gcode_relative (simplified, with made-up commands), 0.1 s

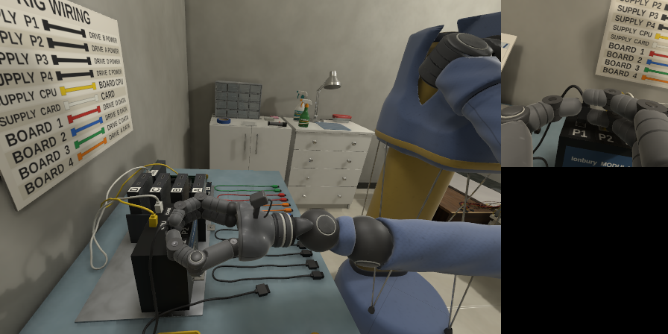R 484 -999 977, 7 -100 4, -99 -6 13, 3, tips 0 -16 159, 15 6 159, -15 14 161. Base. Camera 787 -902 1231, -91 9 -41, 7 100 7

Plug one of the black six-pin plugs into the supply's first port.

G91 G1 X0.0 Y0.0 Z0.0 A0.0 B0.0 C0.0 S0.0
